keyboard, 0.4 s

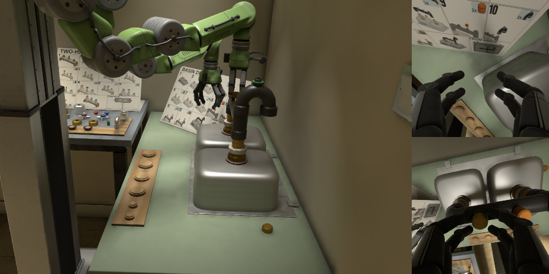R 124 333 1208, 0 100 0, -14 0 -99, 28, tips 19 -22 146, 18 22 147, -18 22 146, -18 -22 146. L 35 453 1458, 0 100 0, 84 0 -55, 58, tips 19 37 146, 18 -37 146, -18 -37 147, -18 37 147. Base. Camera 637, 2 38 92, 100 -5 0

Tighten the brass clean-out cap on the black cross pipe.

R> a1 q33 x9 thumb 0 6 -1 index 0 -5 0 middle 0 -6 0 ring 0 4 0 L> x1
